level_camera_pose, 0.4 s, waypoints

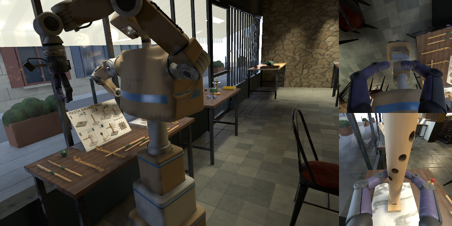R -258 335 1742, 60 32 73, 77 0 -63, 33, tips 0 -23 145, 0 26 146. L -351 123 649, 0 100 0, -68 0 73, 22, tips 0 20 130, 0 -19 130. Base. Camera 582, -2 28 96, 100 8 0
R435584686560532573577500437033t500500500i500500500 L412531412500600500432500573022t500500500i500500500 B500500500

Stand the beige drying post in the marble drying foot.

R435586686560531574577499437018t500523490i500464484 Lt500500499
